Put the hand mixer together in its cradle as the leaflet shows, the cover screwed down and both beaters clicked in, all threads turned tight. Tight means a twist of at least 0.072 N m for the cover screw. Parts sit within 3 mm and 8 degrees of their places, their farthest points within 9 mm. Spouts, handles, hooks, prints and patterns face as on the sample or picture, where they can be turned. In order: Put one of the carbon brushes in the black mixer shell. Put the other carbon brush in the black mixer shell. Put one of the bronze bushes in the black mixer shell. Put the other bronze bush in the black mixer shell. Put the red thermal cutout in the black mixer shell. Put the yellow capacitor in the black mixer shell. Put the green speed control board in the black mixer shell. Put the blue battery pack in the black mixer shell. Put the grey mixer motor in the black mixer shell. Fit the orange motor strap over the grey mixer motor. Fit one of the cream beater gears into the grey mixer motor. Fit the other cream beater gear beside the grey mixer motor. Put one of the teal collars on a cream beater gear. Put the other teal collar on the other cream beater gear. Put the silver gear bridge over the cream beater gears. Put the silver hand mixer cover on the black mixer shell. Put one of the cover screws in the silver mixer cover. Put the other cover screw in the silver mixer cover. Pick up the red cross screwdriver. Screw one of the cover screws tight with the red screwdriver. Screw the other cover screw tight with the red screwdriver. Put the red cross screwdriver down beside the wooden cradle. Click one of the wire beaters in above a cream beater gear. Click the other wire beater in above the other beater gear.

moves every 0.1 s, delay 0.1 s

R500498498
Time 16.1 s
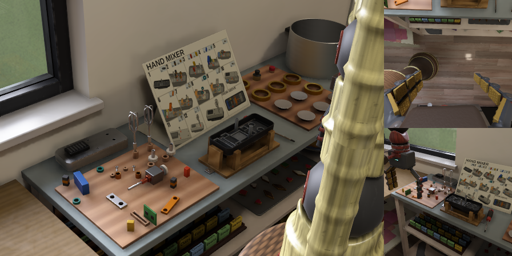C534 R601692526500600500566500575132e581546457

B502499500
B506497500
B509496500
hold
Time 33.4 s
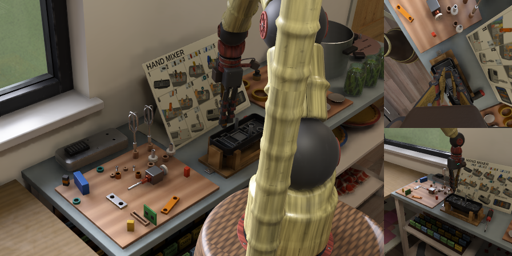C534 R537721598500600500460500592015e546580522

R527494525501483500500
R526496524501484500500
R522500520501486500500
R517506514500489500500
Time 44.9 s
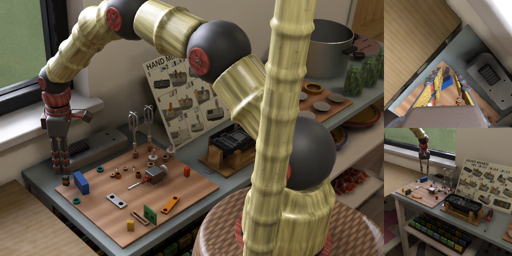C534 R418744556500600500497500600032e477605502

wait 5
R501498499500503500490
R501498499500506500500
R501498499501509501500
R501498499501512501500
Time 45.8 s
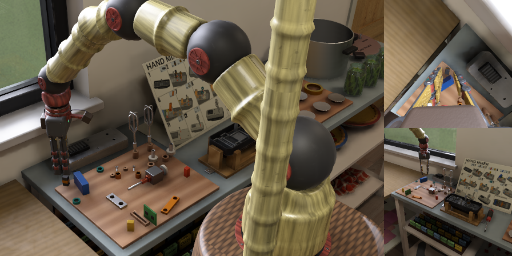C534 R418744556500600500505500600026e477605502

R502498499501515501500
R502499499501516501500
R501499499501517501500
R501498499501517501500
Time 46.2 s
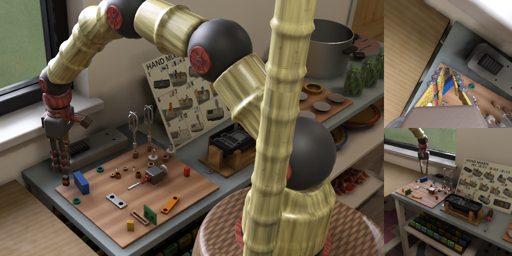C534 R418744556499600502529499596022e477604501

R501497500501517501500
R501498499501518501500
R502499499501518500500
R502499499500517500500
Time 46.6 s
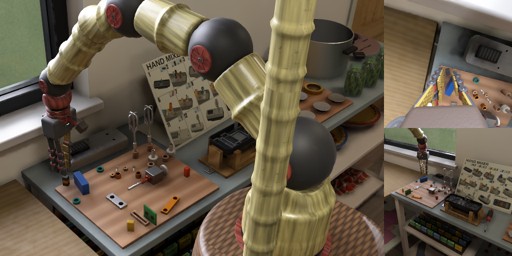C534 R418744556498600504553498585022e477603501

R501498499500517501500
R501498499501517501500
R502498499501517501500
R502499499501518501500
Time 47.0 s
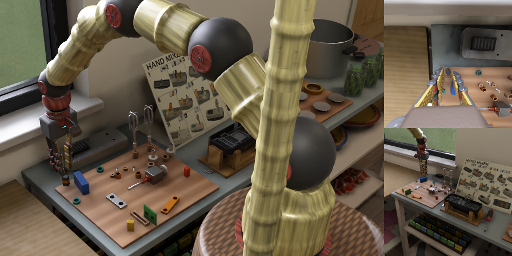C534 R418744555498600505573498569022e477603500

R501498499501518501500
R501498499501517501500
R501498499501517501500
R502498499501517501500
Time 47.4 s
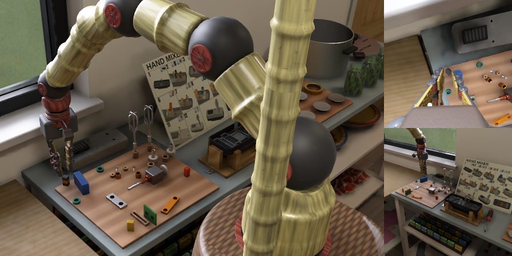C534 R418744555499600507587498550022e477602499

R501498499501517501500
R501498499501517500500
R501499499501517500500
R501498499501517501500
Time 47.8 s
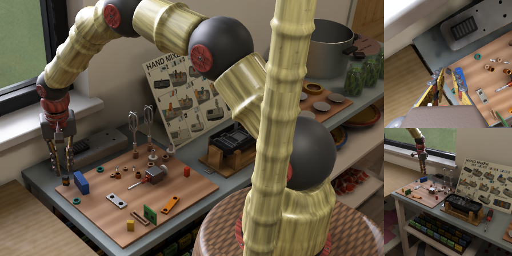C534 R418744555500600508597498523022e476602498

R502498499501517501500
R502498499501518501500
R502499498501518501500
R502499499501517501500
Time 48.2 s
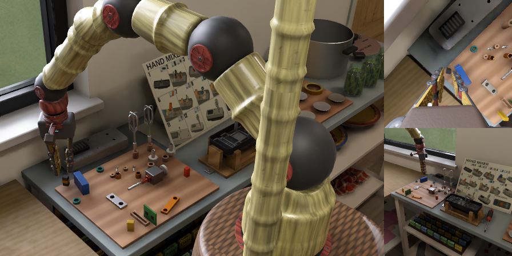C534 R418744554501600510600499499022e476602498

R502498499501515501500
R501498499500513500500
R501498499500509500500
R501499500500506500500
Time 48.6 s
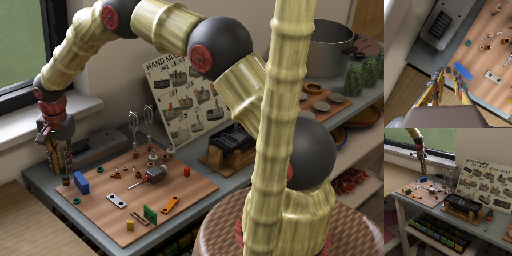C534 R418744554503599510597500477022e475602497

R502498500
hold
hold
hold
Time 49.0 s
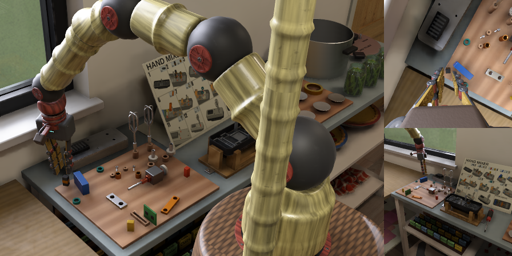C534 R418744554503599510597500475022e476602497

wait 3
R502504500
R502509501
R502512502
R501511502501499501500
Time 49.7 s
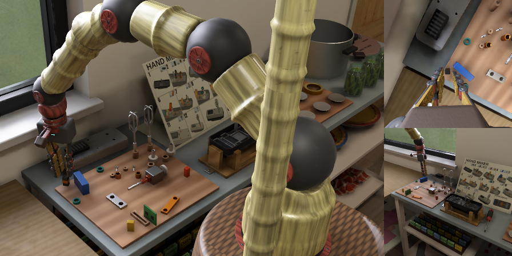C534 R418748555503599510597500475022e475606498

R502510501
R503507500
R502503501
hold
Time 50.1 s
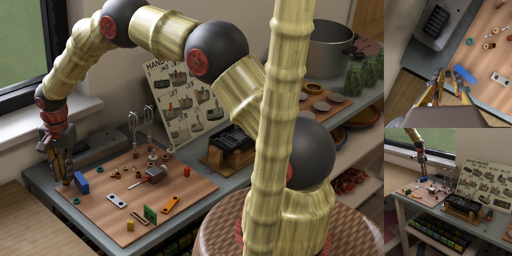C534 R418752555502599511597500476022e475608499

R501498500
hold
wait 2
R501498500500500500487
hold
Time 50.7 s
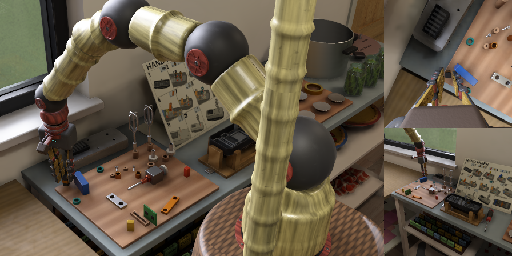C534 R418752555502599511597500476022e474608499

hold
R502499499
hold
hold
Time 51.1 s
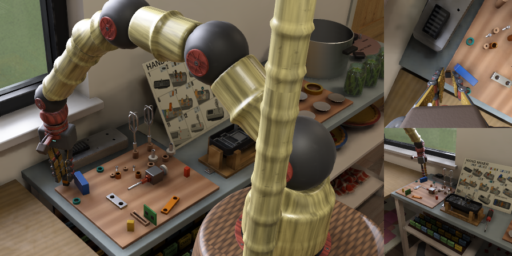C534 R418752555502599511597500476016e474608499

hold
hold
hold
hold
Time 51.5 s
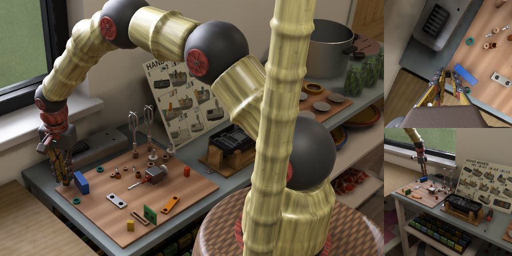C534 R418752555502599511597500476015e474608499

hold
hold
R501490500
R502481501
R506470502500501500500
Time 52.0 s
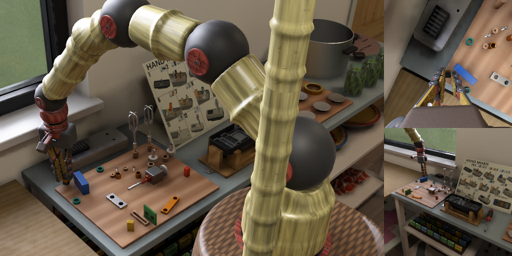C534 R418749555502599511597501476015e475605498

R513465504499502500500
R526466509499503500500
R539473513499504500500
R548482516500505500500
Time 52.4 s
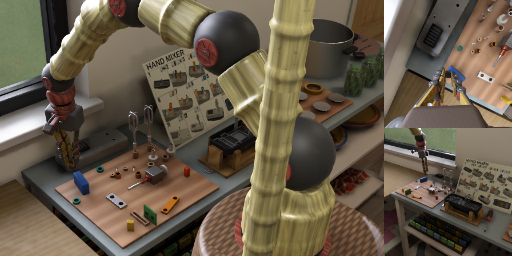C534 R428736559502599510596501471015e483593499

R550488517500505499500
R550491517500505499500
R549490516500506499500
R549490516500506500500
